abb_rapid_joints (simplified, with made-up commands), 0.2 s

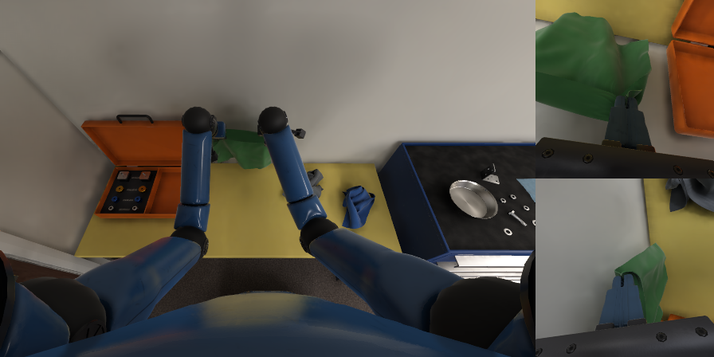R joints -24 30 92 -13 -90 -70, 665 -15 292, 56 -1 -83, -83 0 -56, 2. L joints -4 24 102 -2 -92 3, 665 183 293, 56 0 -83, 0 100 0, 3. Torso joints 775. Base. Head 0 57. Camera 101 0 887, 54 0 -84, 0 -100 0
T_ROB_R: MoveAbsJ [-23.8,29.8,91.8,-13.5,-90.1,-69.9], v10, fine, tool0;
T_ROB_R: g_MoveTo 1.7;
T_ROB_L: MoveAbsJ [-4.1,23.9,101.8,-2.4,-91.6,3.2], v10, fine, tool0;
T_ROB_L: g_MoveTo 3.1;
Set_torso [774.7];
Set_base [0.0,0.0,0.0];
Set_head [0.0,57.4];

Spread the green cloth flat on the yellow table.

T_ROB_R: MoveAbsJ [-23.4,28.7,89.6,-13.0,-87.5,-69.4], v150, fine, tool0;
T_ROB_R: g_MoveTo 0.0;
T_ROB_L: MoveAbsJ [-4.4,23.0,99.2,-2.6,-89.3,3.8], v150, fine, tool0;
T_ROB_L: g_MoveTo 4.2;
Set_base [-0.2,-0.2,0.0];
